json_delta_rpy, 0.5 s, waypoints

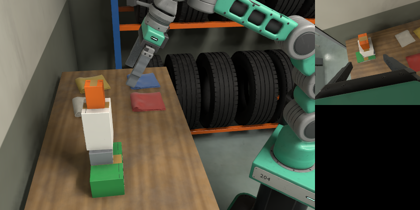R 451 -424 372, 31 -34 -89, -74 -68 0, 110. Camera 1001 77 750, -67 -50 -55, -60 80 1

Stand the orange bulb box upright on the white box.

{"done": true}
